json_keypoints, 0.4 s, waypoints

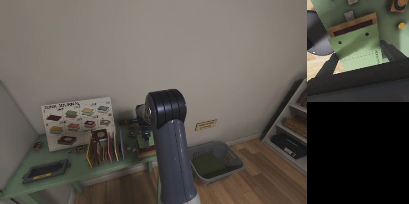R 540 -44 87, 1 -2 -100, 99 -12 2, 104. Base. Camera 24 118 696, 78 -33 -53, -39 -92 0
{"arm": {"points": [538.3, -41.6, 206.7, 478.5, -36.3, 85.7, 601.6, -51.8, 87.8]}, "base": [0.0, 0.0, 0.000]}

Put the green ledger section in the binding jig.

{"arm": {"points": [538.7, -38.9, 198.7, 485.1, -34.3, 77.8, 595.9, -48.3, 79.7]}, "base": [0.3, -0.6, 0.000]}
